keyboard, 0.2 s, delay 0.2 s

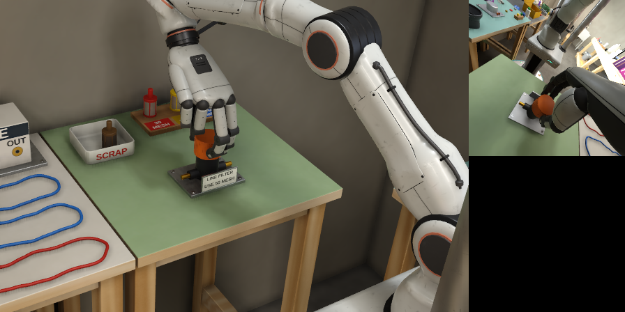R 10 779 1272, 1 100 -1, 53 -1 -85, 47, tips 11 31 176, 35 99 178, 8 99 178, -14 60 80, -31 59 72. Camera 873, 4 54 84, 100 -8 0

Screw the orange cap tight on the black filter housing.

> d1 r2 q4 z8 thumb 0 -4 0 index 0 4 0 middle 0 3 0 ring 0 -1 1 little 0 0 1
